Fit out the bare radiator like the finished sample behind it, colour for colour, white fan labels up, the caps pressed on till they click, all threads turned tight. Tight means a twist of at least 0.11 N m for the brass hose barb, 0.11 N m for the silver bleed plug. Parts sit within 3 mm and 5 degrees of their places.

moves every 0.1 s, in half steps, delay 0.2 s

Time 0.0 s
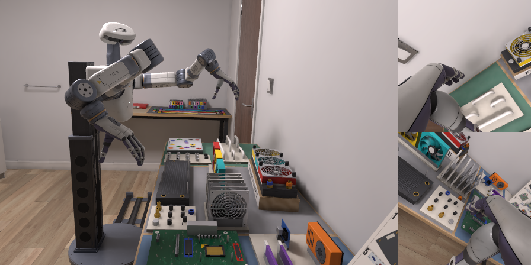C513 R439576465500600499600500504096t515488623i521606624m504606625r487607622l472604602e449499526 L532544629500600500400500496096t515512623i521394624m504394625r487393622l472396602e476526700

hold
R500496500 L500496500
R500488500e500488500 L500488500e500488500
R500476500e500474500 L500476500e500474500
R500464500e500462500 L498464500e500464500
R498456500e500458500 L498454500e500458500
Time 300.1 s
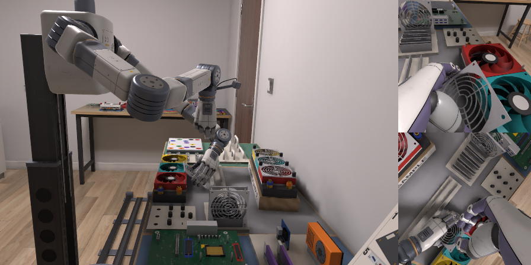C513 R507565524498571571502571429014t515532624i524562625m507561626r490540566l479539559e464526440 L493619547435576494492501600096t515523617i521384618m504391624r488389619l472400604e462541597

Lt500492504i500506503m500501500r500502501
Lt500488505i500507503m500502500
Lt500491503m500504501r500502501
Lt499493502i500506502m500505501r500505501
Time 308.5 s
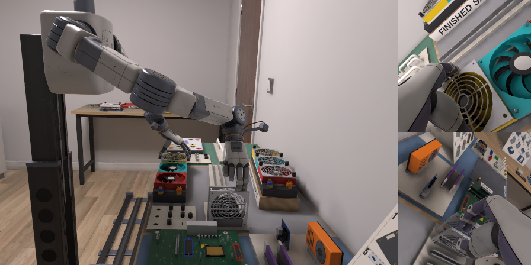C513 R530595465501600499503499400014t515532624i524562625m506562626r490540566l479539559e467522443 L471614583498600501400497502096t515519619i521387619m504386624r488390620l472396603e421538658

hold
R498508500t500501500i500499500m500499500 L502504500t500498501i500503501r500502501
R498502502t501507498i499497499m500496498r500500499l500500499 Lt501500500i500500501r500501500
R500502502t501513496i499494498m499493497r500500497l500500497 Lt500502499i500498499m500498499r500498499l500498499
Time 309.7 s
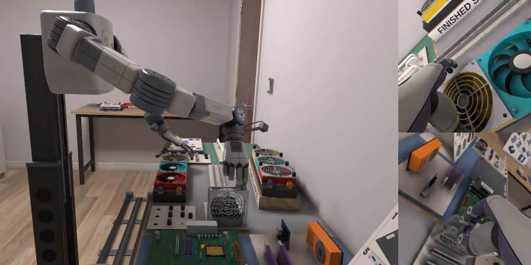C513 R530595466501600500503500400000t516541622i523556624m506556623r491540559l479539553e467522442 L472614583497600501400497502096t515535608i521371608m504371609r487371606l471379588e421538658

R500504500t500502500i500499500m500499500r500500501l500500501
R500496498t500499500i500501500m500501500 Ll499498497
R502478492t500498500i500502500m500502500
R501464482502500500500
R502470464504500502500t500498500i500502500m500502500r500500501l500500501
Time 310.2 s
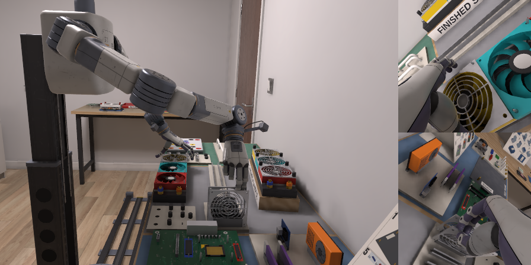C513 R530595466500600500503500400002t516540623i523557625m506557624r490540559l479539554e467522441 L472614583497600501400497502096t515536607i521371608m504371609r487370606l470378587e421538658

R502486452506500502500t500496501i500503501m500503501r500500502l501499502e487480467
R503496466t500495501r500499503l501499503
R501500488t500495501m500502501r500499503l500500502
Ri501501500l500500502
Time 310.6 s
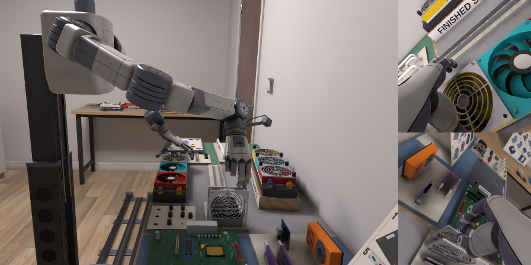C513 R530589458499600503503503400008t515537623i523560625m506560624r491540561l479539555e465518435 L472614583497600501400497502096t515536607i521371608m504371609r487370606l470378587e421538658

Rt500498501i501501500m500501501r500500502l500500502
hold
Rr500500502l500500501
Rr499501501l500500501
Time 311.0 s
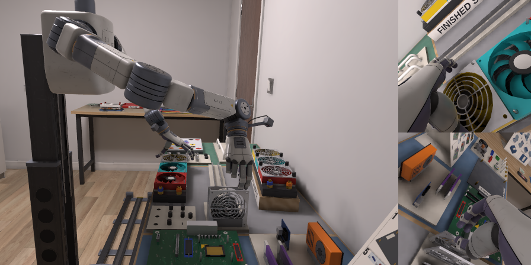C513 R530589458499600503503503400014t515532624i524561625m506561625r491539564l479538558e465518435 L472614583497600501400497502096t515536607i521371608m504371609r487370606l470378587e421538658

Rr499501501
hold
R500508502498500500500
R498522504494498500500
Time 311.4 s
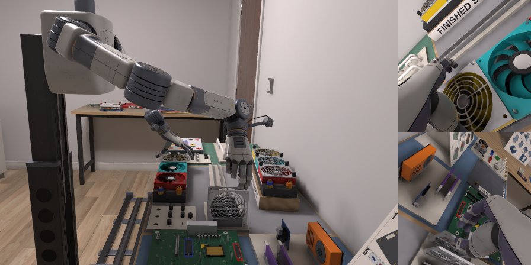C513 R530589457499600503503503400014t515532624i524561625m506562626r490540566l479539559e465518435 L472614583497600501400497502096t515536607i521371608m504371609r487370606l470378587e421538658

R498532504494498500500
R500532502
R500524500
R500512500
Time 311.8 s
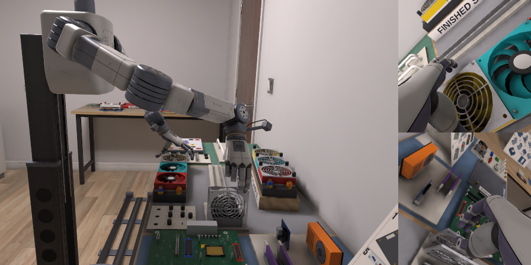C513 R530594458499600500504500400014t515532624i524561625m506562626r490540566l479539559e465521438 L472614583497600501400497502096t515536607i521371608m504371609r487370606l470378587e421538658

hold
hold
Rt500505500i500495500m500494500
hold
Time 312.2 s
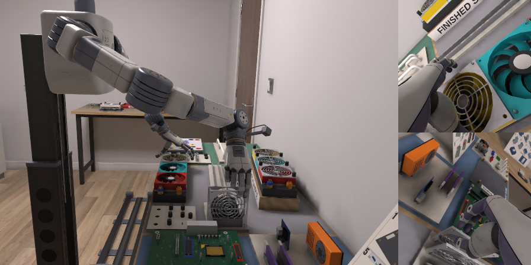C513 R530596458499600500504500400014t515532624i524561625m506562626r490540566l479539559e465522438 L472614583497600501400497502096t515536607i521371608m504371609r487370606l470378587e421538658

Rt500505500i500495500m500494500
Rt500505500i500494500m500494500
Rt500505500i500495500m500495500
Rt500503499i499498499m500498499
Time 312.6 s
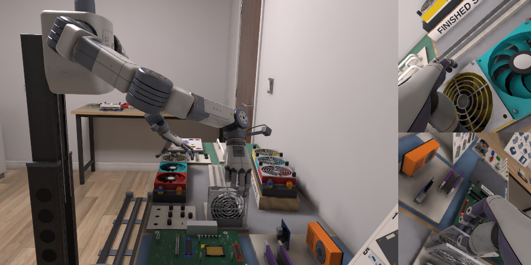C513 R530596458499600500504500400002t515537625i524555626m506555626r490540566l479539559e465522438 L472614583497600501400497502096t515536607i521371608m504371609r487370606l470378587e421538658

Rt501510496i499497498m499496497r500500499l500501499
Rt501516493i498494497m499493495r500500497l501500497
Rt502517493i498493497m499492495l501501497
Ri498492497m500491496r500500497
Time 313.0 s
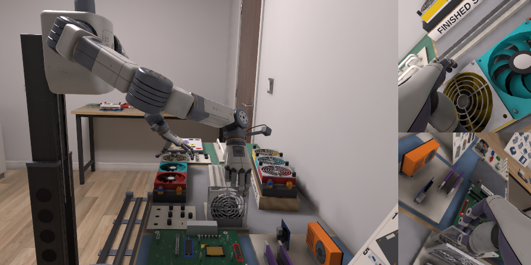C513 R530596458499600500504500400000t515539624i524554625m506554625r490540564l479539558e465522438 L472614583497600501400497502096t515536607i521371608m504371609r487370606l470378587e421538658

Rr500500497l501501498
Rl500500498
R500496500r500500497l500500498
R500478500
R500456500t501516494r500501497l500501498 L500496500
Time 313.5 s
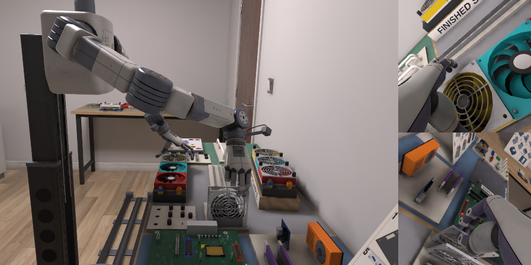C513 R530596458499600500504500400000t515539624i523554625m507553626r490540561l479540555e465521438 L472614583497600501400497502096t515536607i521371608m504371609r487370606l470378587e421538658

R500440500 L500474500
R498430500 L500446498
R500416500i499493497m498491495r500501499l500501499e503460480 L505424488496500500500e515474513
R500404500e505454482 L513414475488500501500e520474511
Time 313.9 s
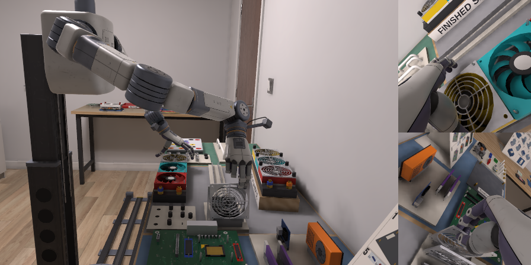C513 R530586458500600500504500400000t515539624i523553625m507553626r490541558l478541552e465517435 L472610583497600501400497502096t515536607i521371608m504371609r487370606l470378587e421536659

R500398502e503456482 L524422459478498499500e520482503
R495406512504500500500r500501499l500500499e503454486 L534436443470498497500
R484428537516500499500e503446486 L537440432466498497500
R473458561528500501500e503444488 L539442430464498500500
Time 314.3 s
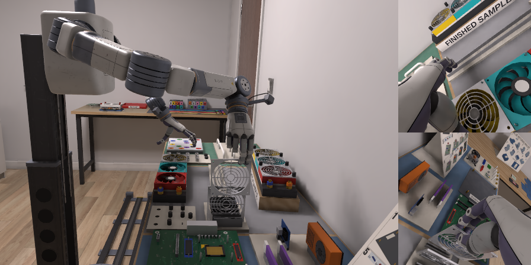C513 R530566459500600501504501400000t515539624i524553625m506553625r490542557l478542551e466507431 L475594576498599489400498501096t515536607i521371608m504371609r487370606l470378587e425532660

R467490575534500503500e500464490 L539444432464496500500
R465508580536500502500 L539444432464496498500
R463518582536500502500 L539446432466496497500
R464518584536500502500 L539444430464498498500
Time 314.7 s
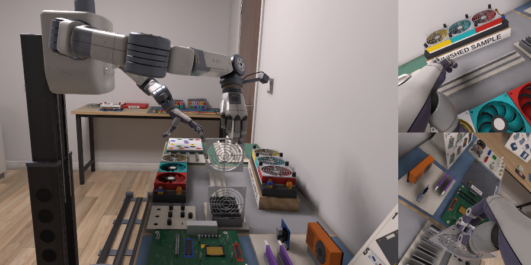C513 R524559472500598520504520402000t515539624i524553625m506553625r490542556l478541551e465500429 L484581560500593464400499499096t515536607i521371608m504371609r487370606l470378587e431534656

R465516582536500502500 L537444430464498498500
R465518582538500500500e492526498 L539448428466496497500
R463518582538500500500 L535468422468496497500
R463518582536500500500 L529492421474498499500e522538443
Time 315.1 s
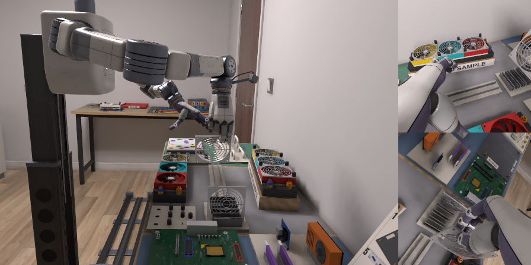C513 R516562491498589545503545411000t515539624i524553625m506553625r490542556l478541551e464506428 L492569544502581441400501497096t515536607i521371608m504371609r487370606l470378587e436539648

R467516577534500503500 L517518433486498499500e514536447
R471514569532500503500 L506532450
R482508543520500501500 L501526474
R493504516508500500500 L500510492500500500500
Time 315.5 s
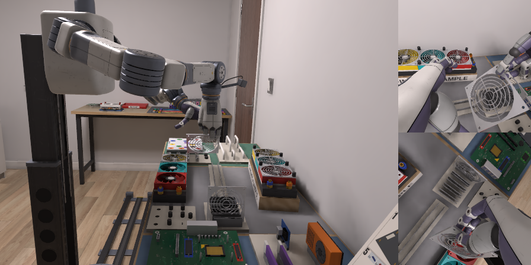C513 R509565509498575566502566425000t515539624i524553625m506553625r490542556l478541551e462512428 L498568529504571430400501496096t515536607i521371608m504371609r488370606l470378587e440546637

hold
hold
hold
hold
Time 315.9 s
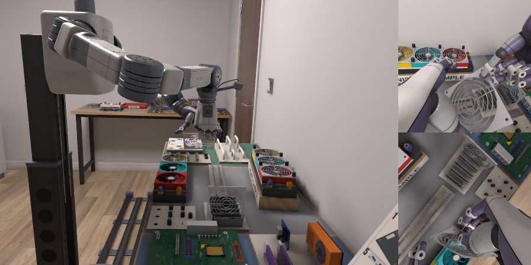C513 R507566513498571571502571429000t515539624i524553625m506553625r490542556l478541551e461513428 L498570526504571430400501496096t515536607i521371608m504371609r488370606l470378587e440547636

L498500502
hold
hold
hold
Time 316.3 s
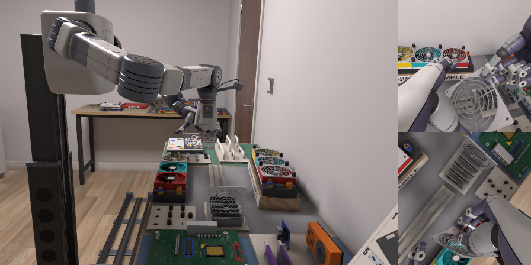C513 R507566513498571571502571429000t515539624i524553625m506553625r490542556l478541551e461513428 L498570527504571430400501496096t515536607i521371608m504371609r488370606l470378587e439547636

L501512488500502500500t500494505i500505504m500505504r500506505l501504505
L503524476502504498500
L503528470502506498500i500505504m500505504r500506505
L503524472502506498500t500497502i500504504m500504504r500504503
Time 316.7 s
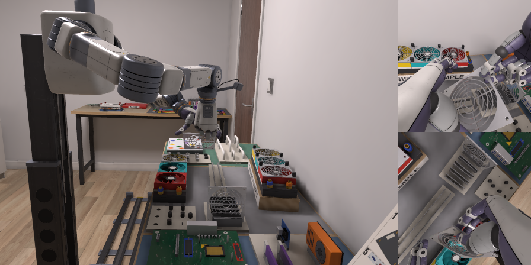C513 R507566513498571571502571429000t515539624i524553625m506553625r490542556l478541551e461513428 L498573524503571430400502497096t515531611i521375611m504374612r488375610l471381591e440548634

L503514484i500504503m500504503
Li500501500m500500501
Lt500499501i500502501m500501500
Li500500501m500501501
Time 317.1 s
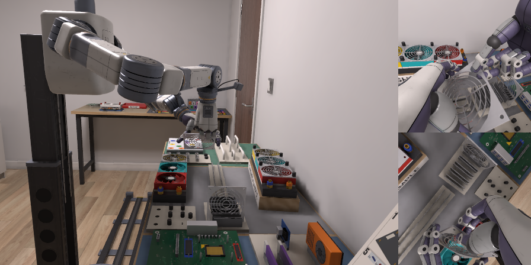C513 R507566513498571571502571429000t515539624i524553625m506553625r490542556l478541551e461513428 L499576521502572431400503500096t515528613i521379614m504378616r488378612l471382592e441550631

Lt500501500i500500501r500505503l501504504
L500502500t500499500i500504503m500504503
Lt500496503i500507505m500505504r500505503l500505504
Lt500495503m500505503r500504503l500505504
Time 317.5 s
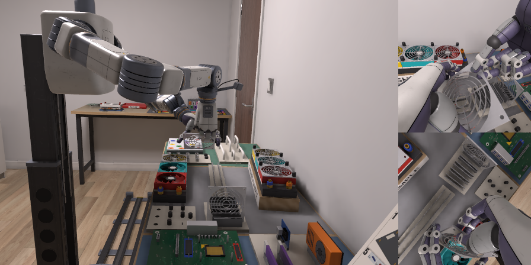C513 R507566513498571571502571429000t515539624i524553625m506553625r490542556l478541551e461513428 L499576521502572431400503500096t515528614i521380616m504380617r488382615l472385594e441550631

Lt500495503i500507504m500505503r500504503l500505504
Li500503501m500505503r500504503l500505504
Lt500499501m500505503r500505503l500504503
Lt500502498m500505503r500505503l500507504
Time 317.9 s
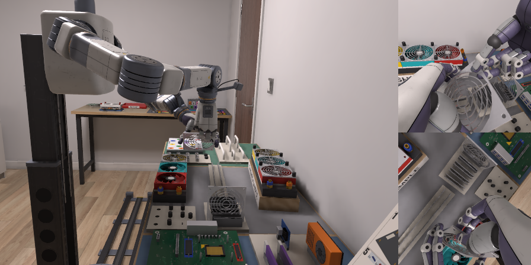C513 R507566513497571571502571429000t515539624i524553625m506553625r490542556l478541551e461513428 L499576521502572431400503500096t515522617i521386620m504388622r488388619l472392600e441550631

Li500501500m500505502r500506502
Lm500505502r500500499l500503502
Li500499500m500505501r500499499l500499500
Lm500499500l500498499
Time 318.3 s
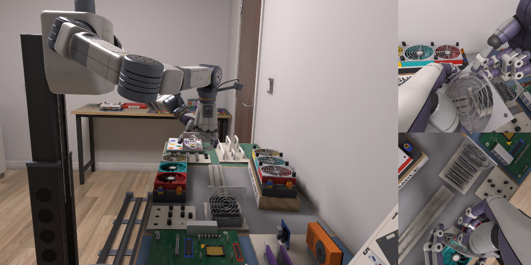C513 R507566513497571571502571429000t515539624i524553625m506553625r490542556l478541551e461513428 L499576521502572431400502500096t515525615i521387620m504393625r488391620l472398603e441550631

Lt500496503i500501501m500499500r500499500
Lt500492504i500504501m500502500
Lt500491504i500505502r500501500
Lm500504500
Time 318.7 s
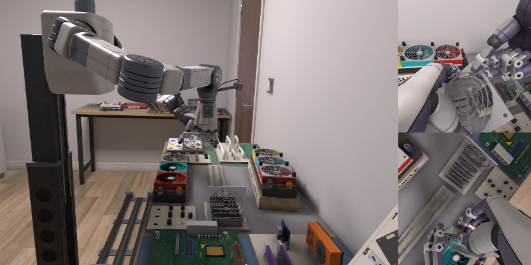C513 R507566513497571571502571429000t515539624i524553625m506553625r490542556l478541551e461513428 L499576521502572431400503500096t515522618i521387620m504392625r488389620l472396603e441550631

Lt500494502i500507503m500506502
Lm500507502
hold
Rt501512496i498495498m500493497r500501500 Lt499495501m500506501
Rt500504499i499498500m500498499r500501500
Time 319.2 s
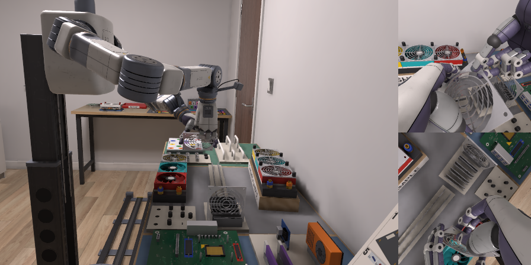C513 R507566513497571571502571429000t515539624i524553625m506553625r490542556l478541551e461513428 L498576521502572431400503500096t515520619i521387620m504393625r488390619l472396603e441550631

Rt500499500i500501500m500501500r500499500
Rt500497500i501503500m500503500r500499500
Rt500495500i501505500m500505500
Rt500494500i500507500m500508500r500499504l501499504
Rt500496500m500506500l500499503
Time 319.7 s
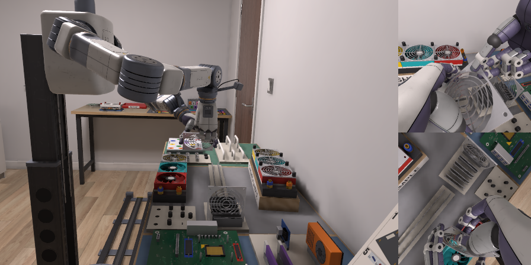C513 R507566513497571571502571429004t515536624i524556625m506556625r490542556l478541551e461513428 L499576521502572431400503500096t515520618i521387620m504393625r488390619l472396603e441550631

Rm500503500r500499507l501498505 Lt499497501
R500496496l500500503
R499482482r500499504l500500503
R503470466r500500502l500500502 L496502504504500500500
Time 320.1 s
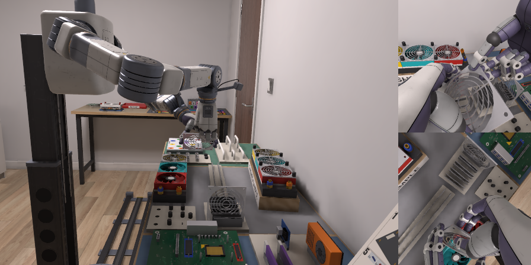C513 R507566513497571571502571429015t515532624i524562625m506562625r490541562l478540555e461513428 L499576521502572431400503500096t515520618i521387620m504393625r488390619l472396603e441550631

R510468446492500500500r500500502 L481514521516500499500
R517474433482500499500l501499502 L464528540530500501500e497490520
R527494431472500499500 L454536550536498502500e497488520
R533518439464500500500 L454538552538498502500
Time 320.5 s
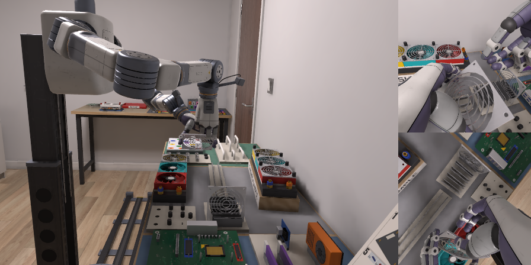C513 R509560502498575566503566425015t515532624i524562625m506562625r490540566l478539558e459509424 L495580525502579439400502500096t515520618i521388620m504393625r488390619l472396603e440549633

R538530440462500500500 L454540552540500502500
R538532440460500500500 L454540552540500502500
R537532438460500500500 L454540552540498500500
R536532440460500498500 L452542550540498500500
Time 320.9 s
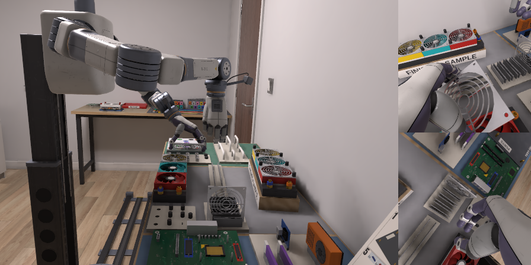C513 R516564489498588547503547412015t515532624i524562625m506562625r490540566l479539559e462507427 L486587536501592461400501499096t515520618i521388620m504393625r488390619l472396603e439548636

R536530442462500498500 L454542550538498502500e498504498
R536534440462500498500 L456546548538500502500
R536548444462500498500 L469554535528500503500
R532562449466502499500 L481558521516500501500
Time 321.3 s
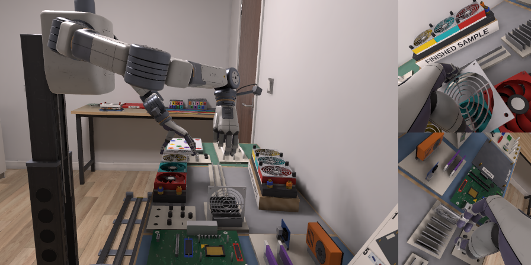C513 R524571475499598521504521402015t515532624i524562625m506562625r490540566l479539559e467507432 L476597548501599489400501498096t515520618i521388620m504393625r488390619l472396603e437549636

R521568467478502499500 L490538508508500500500
R507564488 L498512502
R500542498e503514512 L500500500
R498516500
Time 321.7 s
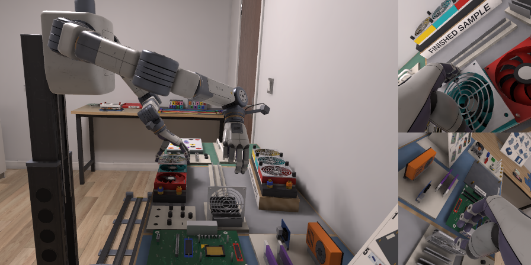C513 R529584466499600500503500400015t515532624i524562625m506562625r490540566l479539559e469513439 L472606553501600500400501498096t515521618i521388620m504393625r488390619l472396603e435551635

hold
hold
R500512500 L502510504500506500500
R500524500 L504518506500510500500
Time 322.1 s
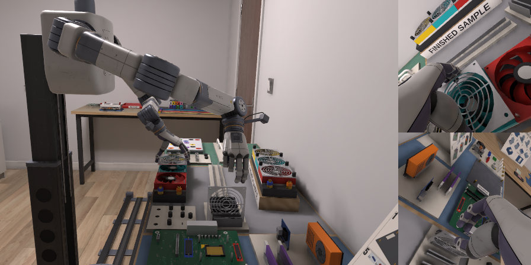C513 R529588465500600500503500400015t515532624i524562625m506562625r490540566l479539559e469513439 L472606553501600500400501498096t515521618i521388620m504393625r488390619l472396603e435551635

R498530500 L502514506500508500500
R500528500 L500504500
R500528500498500500500
R498528500
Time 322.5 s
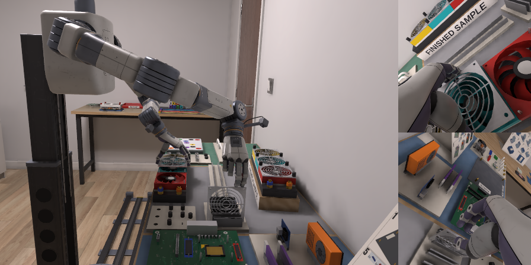C513 R529593465500600501503501400015t515532624i524562625m506562625r490540566l479539559e469516441 L472609554501600500400501503096t515521618i521388620m504393625r488390619l472396603e434550637

R498518500 L500500500
hold
hold
hold
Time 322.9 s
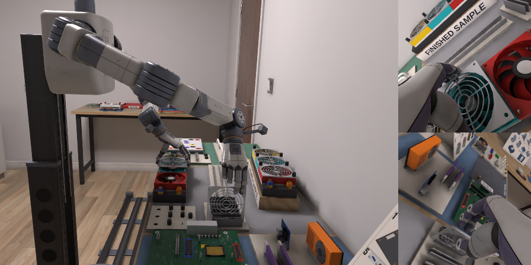C513 R529597465500600500503500400015t515532624i524562625m506562625r490540566l479539559e469518442 L472609553501600500400501503096t515521618i521388620m504393625r488390619l472396603e434550637

Li500507502m500494499r500499500
hold
Lm500494498
Lm500497499
Lm500500501r500501500
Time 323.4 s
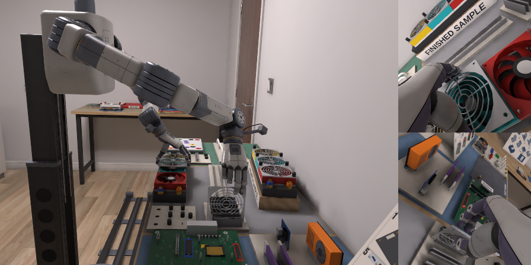C513 R529597465500600500503500400015t515532624i524562625m506562625r490540566l479539559e469518442 L472609553501600500400501503096t515520618i521388620m504387624r488389619l472396603e434550637

hold
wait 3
L498502500504500500500
L498506500508500500500
L498510500
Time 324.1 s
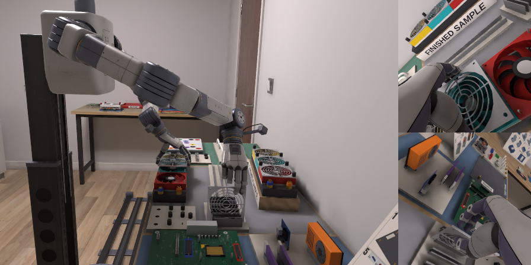C513 R529597465500600500503500400015t515532624i524562625m506562625r490540566l479539559e469518442 L472609554501600501400501503096t515520618i521388620m504387625r488389619l472396603e434551636

L500510500
L500510500e506498498
L500510500
L500514500
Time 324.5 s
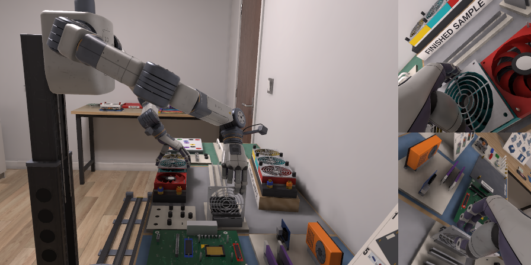C513 R529597465500600500503500400015t515532624i524562625m506562625r490540566l479539559e469518442 L472611554501600504400501503096t515520618i521388620m504387625r488389619l472396603e435551635

L500518500
L500512500
hold
hold
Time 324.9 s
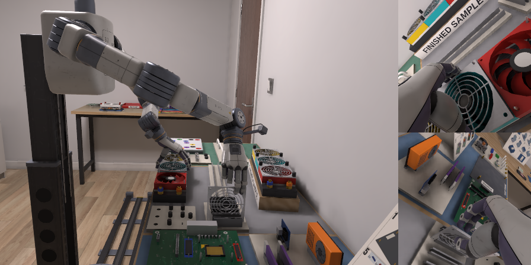C513 R529597465500600500503500400015t515532624i524562625m506562625r490540566l479539559e469518442 L472614554501600504400501503096t515520618i521388620m504387625r488389619l472396603e434552635

Rt500505500i500495500m500495500 Lt500498501i500503502
Lt501500500i500500501
Ri499495500m500495500 Lt499502499i500498499m500498499r500498499l500498499
Rt500504500i499495500m500495500 Lt500504497i500497497m500495497r500495497l500496497
Rt500504500i500495500m500495500 Lt500508495i500491492m500485488r500492494l500488490
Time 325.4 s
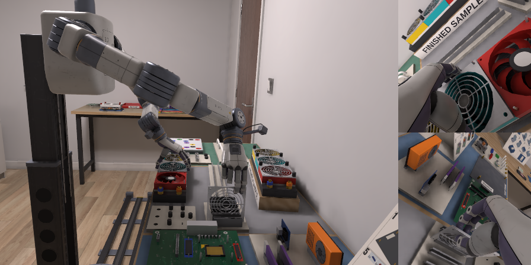C513 R529597465500600500503500400006t515536624i524557625m506557626r490540566l479539559e469518442 L472614554501600503400501503096t515521618i521385620m504387625r487389619l472396602e434552635

Rt500504500i500495500m500495500 Lt500514488i500485488m500485487r500484488l497481482
Rt500503499i500498499m500498499 Lt500510491i500489491m500492490r500486490
Rt501510496i499496498m500496497r500500498l500501499 Lt500505495i500495496m500496494r500491493
Rt502517494i498494497m500494496r500500497l500500497
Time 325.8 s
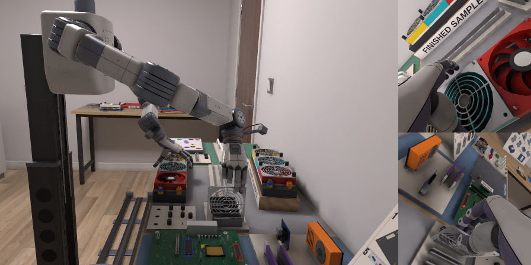C513 R529597465500600500503500400001t515537625i524553626m506553626r490540566l479539559e469518442 L472614554501600503400501503096t515535607i521372608m504372612r487373608l471380590e434552635

Rt502517493i498493497m500493496l501500497
Ri498492497m499492496r500500497l501501497
Ri498491497r500500497l501501498
Rl500500498
